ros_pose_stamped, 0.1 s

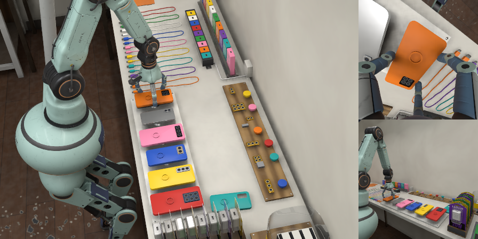R 276 102 56, -1 -1 -100, -3 100 -1, 92, tips 0 -60 146, 45 26 146, -44 26 147. Base. Camera 210 -1424 1458, 8 69 -72, 98 -17 -6
pose: {position: {x: 0.2756, y: 0.1024, z: 0.0562}, orientation: {x: 0.012, y: -1.000, z: 0.004, w: 0.003}}
gripper: {position: 0.0924}
thumb: {thumb_x: 0.0000, thumb_y: -0.0605, thumb_z: 0.1465}
index: {index_x: 0.0445, index_y: 0.0258, index_z: 0.1464}
middle: {middle_x: -0.0436, middle_y: 0.0256, middle_z: 0.1465}
base: {forward: 0.0000, left: 0.0000, turn_left: 0.000}

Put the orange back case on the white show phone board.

pose: {position: {x: 0.2754, y: 0.1026, z: 0.0520}, orientation: {x: 0.013, y: -1.000, z: 0.004, w: -0.001}}
gripper: {position: 0.0777}
thumb: {thumb_x: 0.0000, thumb_y: -0.0561, thumb_z: 0.1465}
index: {index_x: 0.0430, index_y: 0.0228, index_z: 0.1464}
middle: {middle_x: -0.0431, middle_y: 0.0230, middle_z: 0.1465}
